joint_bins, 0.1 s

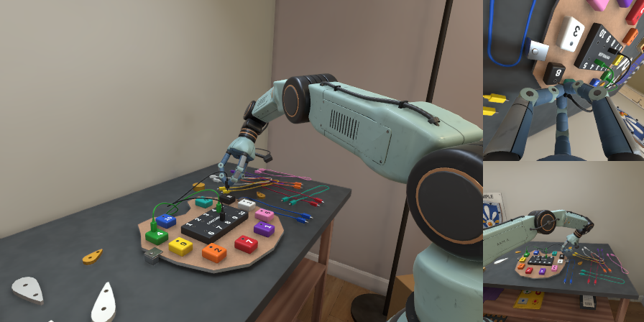R joints 39 64 37 35 97 -125, 520 -284 841, 0 61 -79, 14 79 60, 2, tips 0 -6 144, 10 3 144, -11 3 144. Torso joints 189. Base. Camera 32 391 1143, 53 -80 -27, -83 -56 3

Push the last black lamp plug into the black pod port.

128 128 128 128 128 128 28 128 127 129 128 128 128 128 128 129 128 128 128 128
